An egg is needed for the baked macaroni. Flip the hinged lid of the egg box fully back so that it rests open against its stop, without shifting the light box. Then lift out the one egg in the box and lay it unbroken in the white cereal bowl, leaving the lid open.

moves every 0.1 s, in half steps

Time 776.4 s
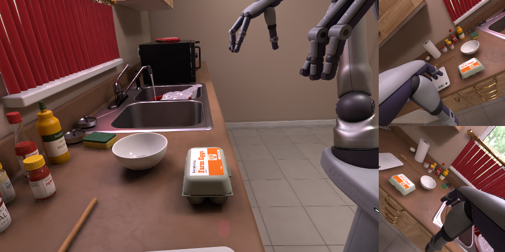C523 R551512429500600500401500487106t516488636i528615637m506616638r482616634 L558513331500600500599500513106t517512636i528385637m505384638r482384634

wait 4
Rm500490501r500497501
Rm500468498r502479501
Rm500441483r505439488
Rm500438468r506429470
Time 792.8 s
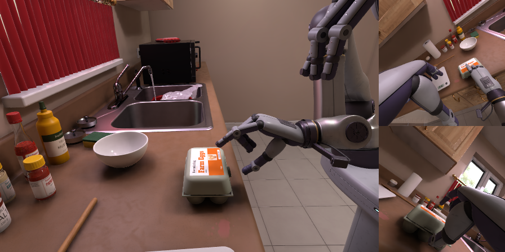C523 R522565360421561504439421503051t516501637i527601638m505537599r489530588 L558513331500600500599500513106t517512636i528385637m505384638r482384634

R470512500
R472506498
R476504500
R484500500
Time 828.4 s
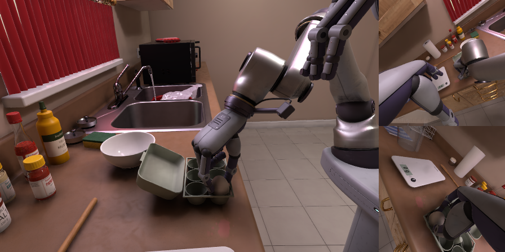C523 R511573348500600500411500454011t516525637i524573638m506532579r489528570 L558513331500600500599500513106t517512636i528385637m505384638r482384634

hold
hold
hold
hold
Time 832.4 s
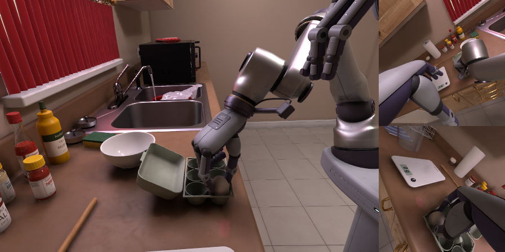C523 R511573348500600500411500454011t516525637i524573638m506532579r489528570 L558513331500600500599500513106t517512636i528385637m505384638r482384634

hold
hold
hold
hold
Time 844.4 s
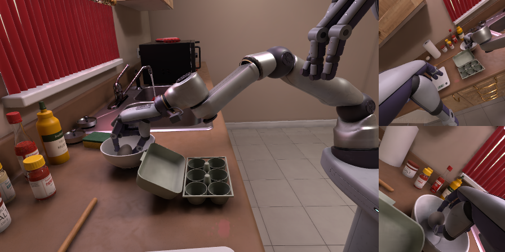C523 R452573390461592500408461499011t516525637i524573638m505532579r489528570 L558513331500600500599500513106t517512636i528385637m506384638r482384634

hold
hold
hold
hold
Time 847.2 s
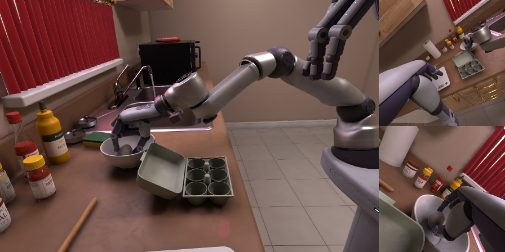C523 R452573390461592500408461499013t516524637i525574638m506532579r489528570 L558513331500600500599500513106t517512636i528385637m505384638r482384634

Rt500498500i500502500
Rt500497500i500502500
Rt500492500i501510500m500501508r500500507
Rt500488500i501517499m500502510r500501510
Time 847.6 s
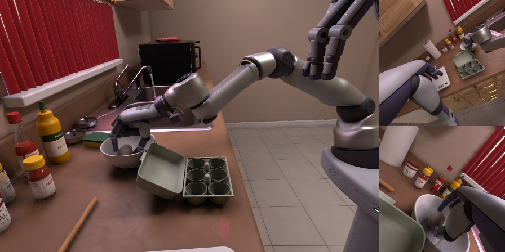C523 R452573390461592500408461499019t516520637i525579639m505532580r489528572 L558513331500600500599500513106t517512636i528385637m506384638r482384634

Rt500491500i501512500m500502510r500501510
Rm500503510r500502510
Rt501500500i500499500m500502509r500502508
Ri500499500m500502507
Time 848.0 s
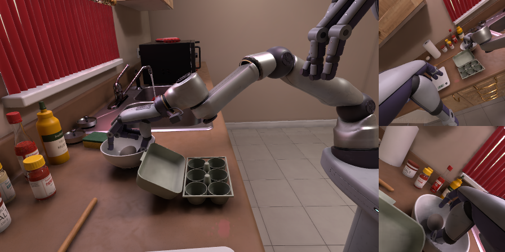C523 R452573390461592500408461499035t516511637i526591638m505535593r489529584 L558513331500600500599500513106t517512636i528385637m505384638r482384634

Rt500501500m500501504r500501503
hold
R500498500
R500492500
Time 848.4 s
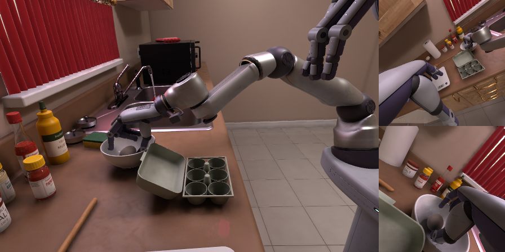C523 R452573390461592500408461499034t516512637i526590638m506536598r489531588 L558513331500600500599500513106t517512636i528385637m505384638r482384634

R500478500
R498458500
R504436502
R512416506
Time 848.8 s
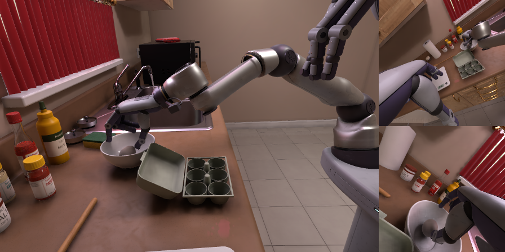C523 R452565390461592499408461499034t516512637i526590638m506536598r489531588 L558513331500600500599500513106t517512636i528385637m506384638r482384634

R528406518
R544414526
R558422535
R566442539
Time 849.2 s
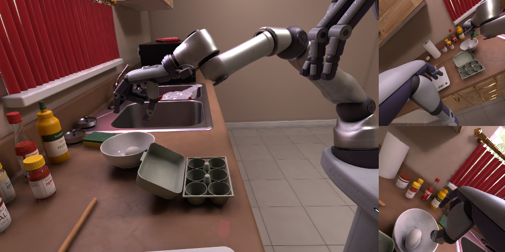C523 R461546396461592500408461500034t516512637i526590638m505536598r489531588 L558513331500600500599500513106t517512636i528385637m506384638r482384634

R562460537
R546474528
R524488514
R510496506
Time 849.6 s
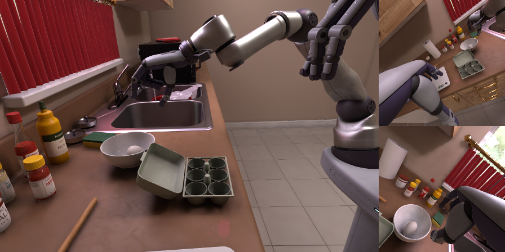C523 R471539402461592500408461500034t516512637i526590638m506536598r489531588 L558513331500600500599500513106t517512636i528385637m505384638r482384634

hold
hold
hold
hold
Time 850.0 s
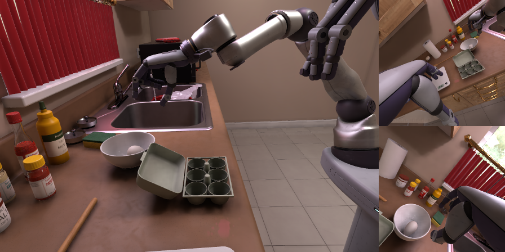C523 R471539402461592500408461500034t516512637i526590638m505536598r489531588 L558513331500600500599500513106t517512636i528385637m506384638r482384634

hold
hold
hold
hold
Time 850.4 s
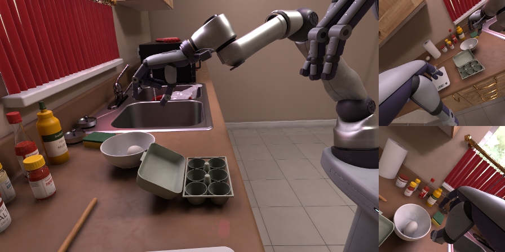C523 R471539402461592500408461500034t516512637i526590638m506536598r489531588 L558513331500600500599500513106t517512636i528385637m506384638r482384634

hold
hold
hold
hold
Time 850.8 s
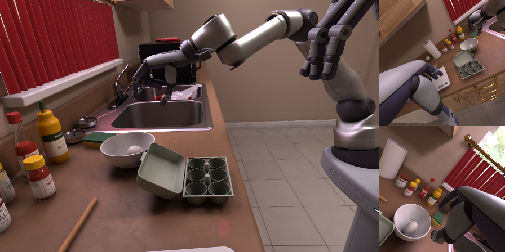C523 R471539402461592500408461500034t516512637i526590638m505536598r489531588 L558513331500600500599500513106t517512636i528385637m505384638r482384634

hold
hold
hold
hold
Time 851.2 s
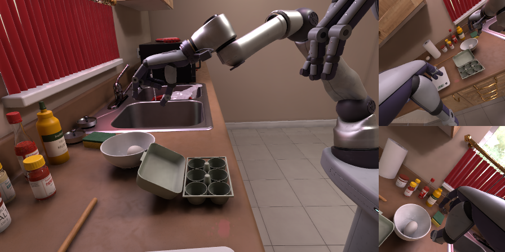C523 R471539402461592500408461500034t516512637i526590638m506536598r489531588 L558513331500600500599500513106t517512636i528385637m505384638r482384634

hold
hold
hold
hold
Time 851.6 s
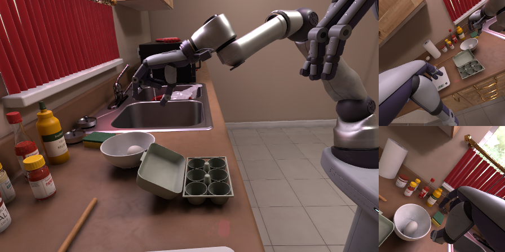C523 R471539402461592500408461500034t516512637i526590638m506536598r489531588 L558513331500600500599500513106t517512636i528385637m505384638r482384634

hold
hold
hold
hold
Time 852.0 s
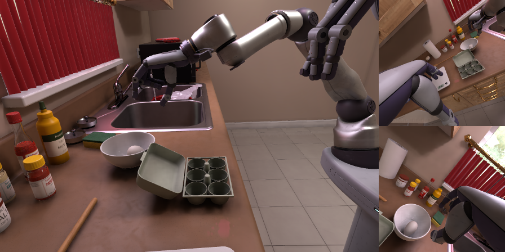C523 R471539402461592500408461500034t516512637i526590638m505536598r489531588 L558513331500600500599500513106t517512636i528385637m506384638r482384634

hold
hold
hold
hold
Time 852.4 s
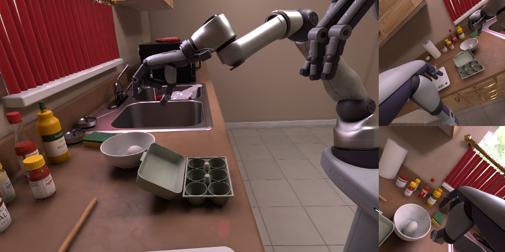C523 R471539402461592500408461500034t516512637i526590638m506536598r489531588 L558513331500600500599500513106t517512636i528385637m505384638r482384634

hold
hold
hold
hold
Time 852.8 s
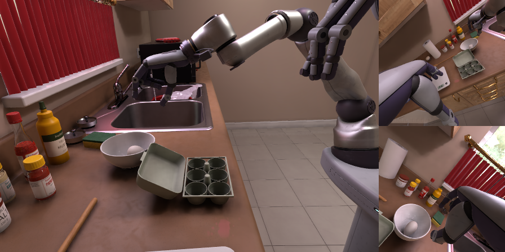C523 R471539402461592500408461500034t516512637i526590638m505536598r489531588 L558513331500600500599500513106t517512636i528385637m506384638r482384634

hold
hold
hold
hold
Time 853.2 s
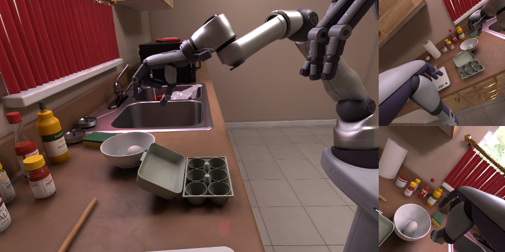C523 R471539402461592500408461500034t516512637i526590638m506536598r489531588 L558513331500600500599500513106t517512636i528385637m506384638r482384634

hold
hold
hold
hold
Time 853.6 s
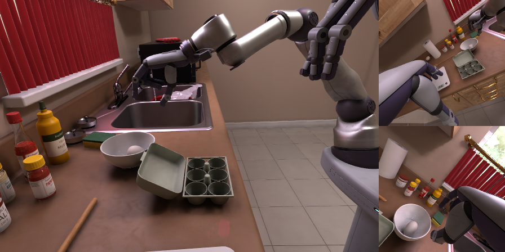C523 R471539402461592500408461500034t516512637i526590638m505536598r489531588 L558513331500600500599500513106t517512636i528385637m505384638r482384634

hold
hold
hold
hold
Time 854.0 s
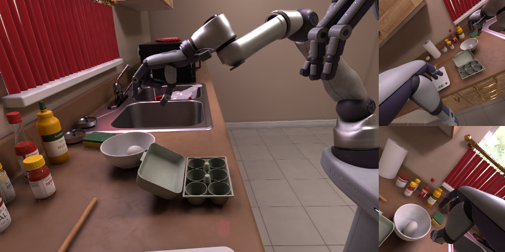C523 R471539402461592500408461500034t516512637i526590638m505536598r489531588 L558513331500600500599500513106t517512636i528385637m505384638r482384634

hold
hold
hold
hold
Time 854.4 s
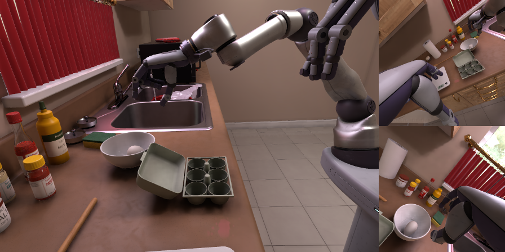C523 R471539402461592500408461500034t516512637i526590638m506536598r489531588 L558513331500600500599500513106t517512636i528385637m506384638r482384634

hold
hold
hold
hold
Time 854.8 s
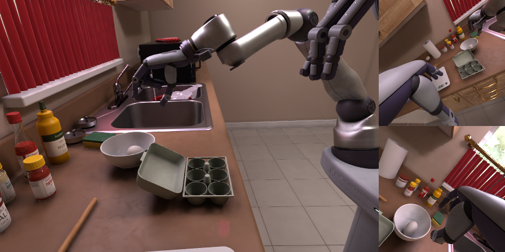C523 R471539402461592500408461500034t516512637i526590638m506536598r489531588 L558513331500600500599500513106t517512636i528385637m505384638r482384634

hold
hold
hold
hold
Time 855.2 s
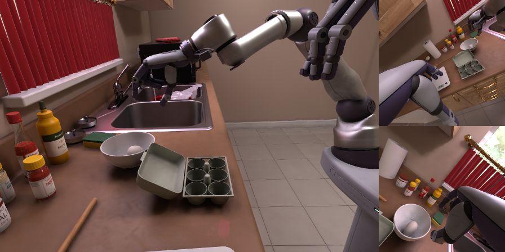C523 R471539402461592500408461500034t516512637i526590638m505536598r489531588 L558513331500600500599500513106t517512636i528385637m506384638r482384634

hold
hold
hold
hold
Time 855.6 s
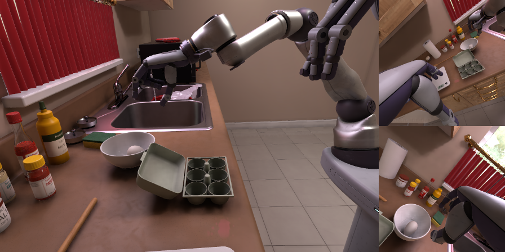C523 R471539402461592500408461500034t516512637i526590638m506536598r489531588 L558513331500600500599500513106t517512636i528385637m505384638r482384634

done
